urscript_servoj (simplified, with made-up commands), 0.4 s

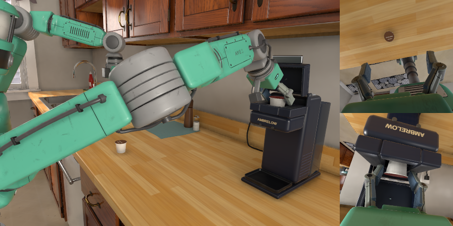R joints 126 33 61 56 -79 -53 22, 780 -397 285, 76 -1 -65, 1 100 0, 60. L joints 158 -1 33 87 -12 -75 34, 462 83 232, 0 0 -100, 0 -100 0, 116. Torso joints 238. Base. Camera 108 -783 398, 56 80 -23, 82 -57 2
right: servoj([2.1964, 0.5775, 1.0605, 0.9703, -1.3739, -0.9289, 0.3859])
right: rq_move(123)
left: servoj([2.7645, -0.0103, 0.5760, 1.5102, -0.2018, -1.3074, 0.5992])
left: rq_move(0)
set_torso([0.238])
set_base([0.000, 0.000, 0.0000])

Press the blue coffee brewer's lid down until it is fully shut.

right: servoj([2.2210, 0.5996, 1.0470, 1.0197, -1.3964, -0.9111, 0.4170])
right: rq_move(122)
left: servoj([2.7661, -0.0102, 0.5764, 1.5116, -0.2016, -1.3071, 0.5997])
set_base([0.000, 0.000, 0.0001])
